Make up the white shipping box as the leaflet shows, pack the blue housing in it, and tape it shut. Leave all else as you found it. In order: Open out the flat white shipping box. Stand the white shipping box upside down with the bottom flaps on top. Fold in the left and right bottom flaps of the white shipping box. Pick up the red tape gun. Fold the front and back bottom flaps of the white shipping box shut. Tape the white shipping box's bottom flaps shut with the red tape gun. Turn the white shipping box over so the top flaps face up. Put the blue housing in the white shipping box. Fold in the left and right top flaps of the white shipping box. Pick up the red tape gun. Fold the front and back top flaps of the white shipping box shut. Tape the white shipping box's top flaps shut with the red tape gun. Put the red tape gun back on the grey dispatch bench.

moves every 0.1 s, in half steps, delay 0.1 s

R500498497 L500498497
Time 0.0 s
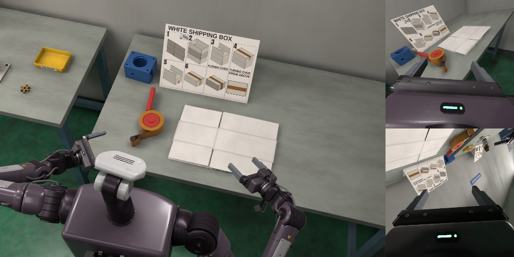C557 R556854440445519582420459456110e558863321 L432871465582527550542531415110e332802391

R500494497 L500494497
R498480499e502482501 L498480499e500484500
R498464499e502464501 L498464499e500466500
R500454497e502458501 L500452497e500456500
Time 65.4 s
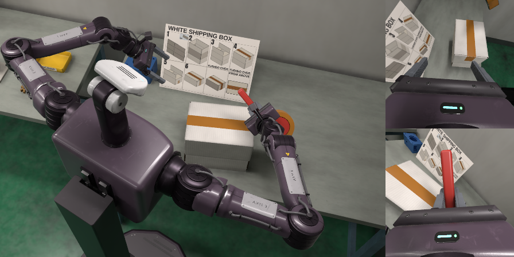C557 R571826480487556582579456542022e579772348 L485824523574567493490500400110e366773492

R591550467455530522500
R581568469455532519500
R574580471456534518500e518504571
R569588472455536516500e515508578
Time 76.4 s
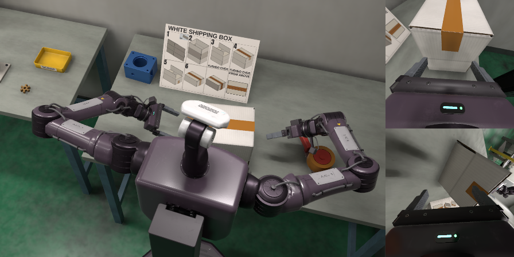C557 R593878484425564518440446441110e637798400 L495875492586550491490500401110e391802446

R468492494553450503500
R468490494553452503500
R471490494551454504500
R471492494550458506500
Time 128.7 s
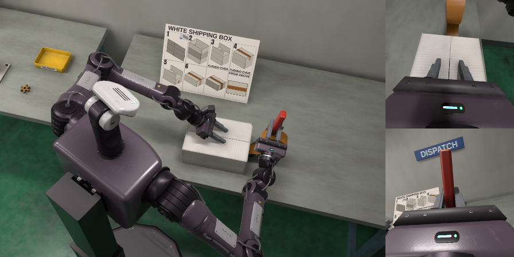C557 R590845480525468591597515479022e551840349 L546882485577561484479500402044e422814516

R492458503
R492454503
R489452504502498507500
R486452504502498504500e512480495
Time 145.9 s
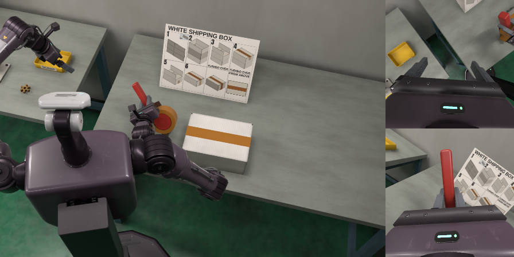C557 R463872525500537593588456517022e526856419 L385832539537589526558500419110e329774451

R504552545441524529500
R506552542443528527500
R503554539441532526500
R499558536441534523500
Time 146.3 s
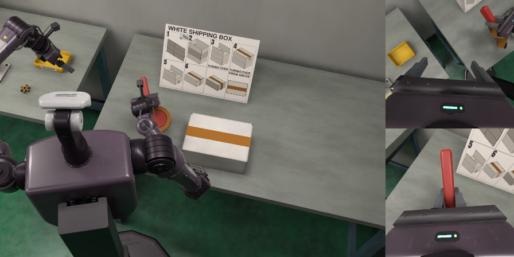C557 R465884536504574568598485510022e501867424 L385832539537589527558500419110e329774451

R497558531443534520500
R499570520457528513500
R498578509474518506500
R503560500487508502500
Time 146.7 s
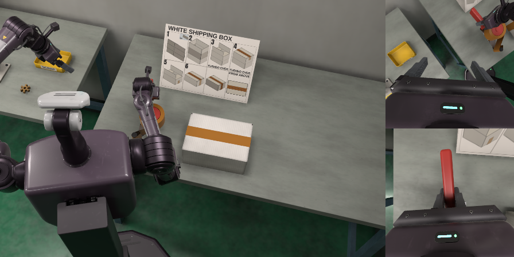C557 R464901543505593535599499490022e484866438 L385833539537589526558500419110e329774451

R501534496
R501522496
R501520496
R501510498
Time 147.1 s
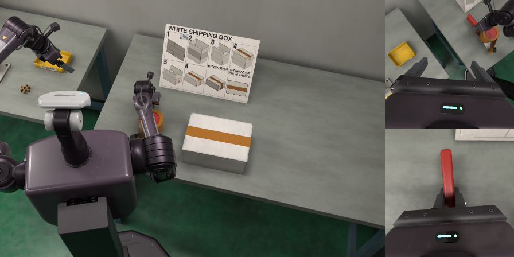C557 R464909543505594533599499488022e483866437 L385832538537589527558500419110e329774451

hold
R501496496
R501496496497500500500
hold
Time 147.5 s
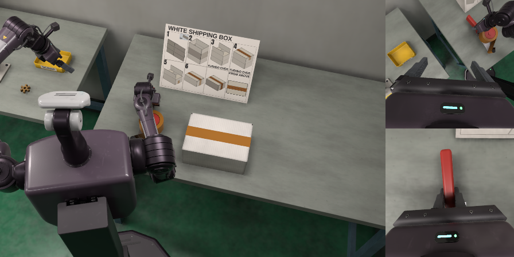C557 R464911543505594533599499488022e483866437 L385832539537589526558500419110e329774451

R500498497499500502540
R500498497499500502540
R500498497500500500540
R500498497498500499540
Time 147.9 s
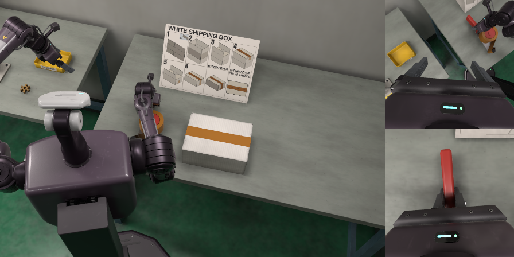C557 R464911543504594533599500488022e482866437 L385832538537589527558500419110e329774451

R501498496497500500540
R501500496499500502527
R500500497
hold
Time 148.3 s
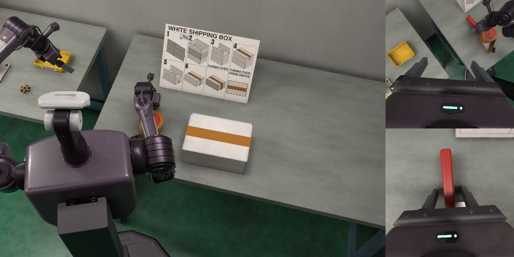C557 R464911543504595532599500488065e482866437 L385832539537589526558500419110e329774451

R501492496500500500505
R500458484
R498424472500500500505
R496410468
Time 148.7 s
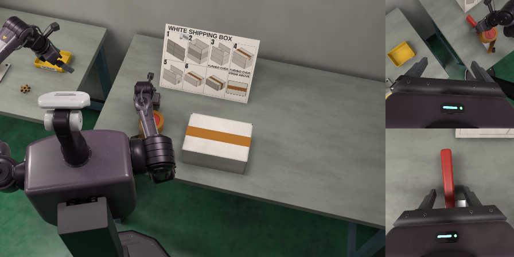C557 R464904541504594533599500488075e484866436 L385832539537589526558500419110e329774451

R498414469
R498446480
hold
R498496499498500499506
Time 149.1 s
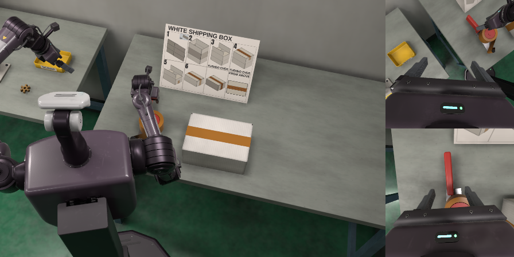C557 R463890536504594533599500488075e488866436 L385832538537589527558500419110e329774451

R498474490e495500503
R498442477
R499444476
R500468487
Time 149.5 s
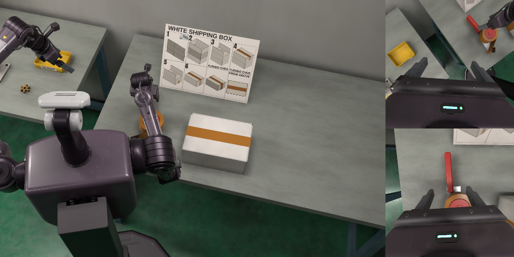C557 R463882533504595532599500488081e488866436 L385832539537589526558500419110e329774451

R501486496
hold
hold
R500500497
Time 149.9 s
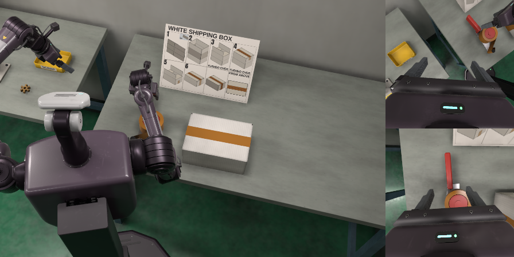C557 R463880532504595532599500488081e488866437 L385832539537589526558500419110e329774451

hold
hold
hold
R500498497
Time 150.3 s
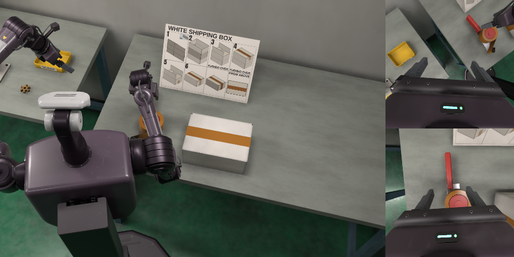C557 R463880532504595532599500488081e488866437 L385832538537589527558500419110e329774451

hold
hold
hold
hold
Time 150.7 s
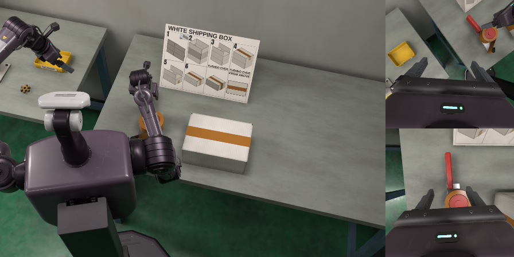C557 R462880532504595532599500488081e488866437 L385832539537589526558500419110e329774451

hold
hold
hold
hold
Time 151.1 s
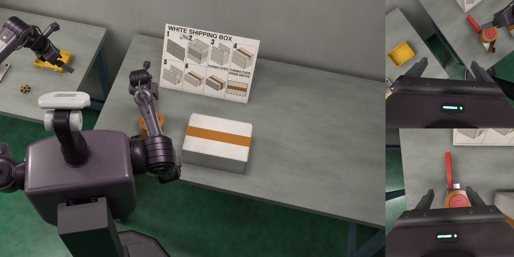C557 R462880532504595532599500488081e488866437 L385832538537589526558500419110e329774451

done
